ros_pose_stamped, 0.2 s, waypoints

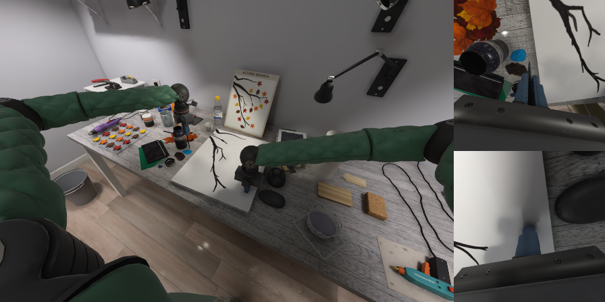R 576 102 789, 0 0 -100, -6 -100 0, 0. L 718 483 922, -1 0 -100, -45 -89 0, 7. Base. Head 21 41. Camera 141 35 1404, 70 27 -66, 35 -93 0
right_pose: {position: {x: 0.5759, y: 0.1022, z: 0.7893}, orientation: {x: -1.000, y: 0.030, z: 0.000, w: 0.002}}
right_gripper: {position: 0.0000}
left_pose: {position: {x: 0.7176, y: 0.4830, z: 0.9222}, orientation: {x: -0.973, y: 0.230, z: 0.005, w: 0.001}}
left_gripper: {position: 0.0069}
base: {forward: 0.0000, left: 0.0000, turn_left: 0.000}
head: {pan: 0.363, tilt: 0.710}

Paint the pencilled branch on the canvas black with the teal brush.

right_pose: {position: {x: 0.5761, y: 0.1024, z: 0.7859}, orientation: {x: -1.000, y: 0.030, z: 0.000, w: 0.001}}
right_gripper: {position: 0.0005}
left_pose: {position: {x: 0.7602, y: 0.4541, z: 0.9223}, orientation: {x: -0.974, y: 0.226, z: 0.003, w: 0.002}}
left_gripper: {position: 0.0000}
